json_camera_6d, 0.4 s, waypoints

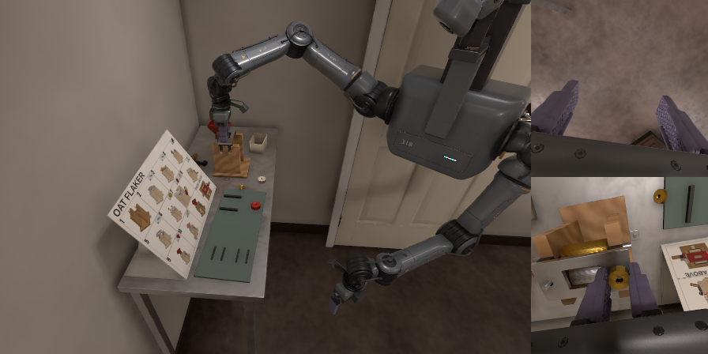R -161 -158 1134, -1 78 62, -6 62 -78, 25. L 273 436 1004, -5 77 63, 86 -29 42, 94. Base. Camera 1623, 0 -78 -63
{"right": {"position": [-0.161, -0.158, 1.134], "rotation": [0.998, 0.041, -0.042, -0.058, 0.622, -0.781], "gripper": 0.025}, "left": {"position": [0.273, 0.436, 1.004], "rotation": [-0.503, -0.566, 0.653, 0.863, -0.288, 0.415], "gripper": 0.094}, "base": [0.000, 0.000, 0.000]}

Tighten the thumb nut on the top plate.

{"right": {"position": [-0.159, -0.157, 1.136], "rotation": [0.997, -0.044, 0.061, 0.075, 0.623, -0.779], "gripper": 0.040}, "left": {"position": [0.274, 0.435, 1.004], "rotation": [-0.503, -0.567, 0.653, 0.863, -0.288, 0.415], "gripper": 0.094}, "base": [0.000, 0.000, -0.001]}
